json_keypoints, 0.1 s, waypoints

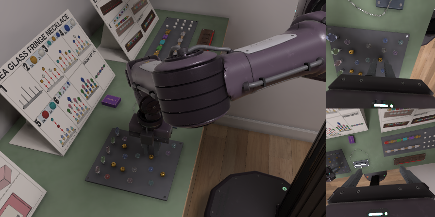R 539 -165 361, 0 0 -100, 0 -100 0, 110. L 426 249 36, 0 0 -100, -100 -10 0, 21. Camera 206 757 724, 25 -68 -68, -94 -35 1
{"right": {"points": [539.3, -164.5, 480.7, 539.2, -99.7, 360.6, 539.1, -229.7, 360.8]}, "left": {"points": [426.2, 249.9, 155.8, 406.3, 247.5, 35.8, 446.6, 251.4, 35.9]}}

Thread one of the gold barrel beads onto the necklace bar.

{"right": {"points": [538.7, -164.4, 480.4, 538.6, -99.4, 360.4, 538.5, -229.4, 360.4]}, "left": {"points": [427.6, 251.6, 133.1, 407.1, 250.3, 13.1, 447.4, 253.8, 13.0]}}
